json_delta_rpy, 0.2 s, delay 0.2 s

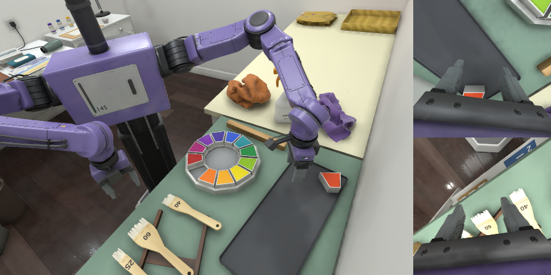R 381 -45 983, 0 0 -100, -22 97 0, 67. L 502 469 953, -1 -1 -100, -93 36 0, 67. Base. Camera 852 141 1534, -71 14 -69, 30 94 -12

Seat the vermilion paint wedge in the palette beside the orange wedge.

{"right": {"grip": 0.72}, "left": {"position": {"x": 11.8, "y": 26.8, "z": -9.2}, "rotation": {"roll": 0.2, "pitch": -0.3, "yaw": -1.2}}}
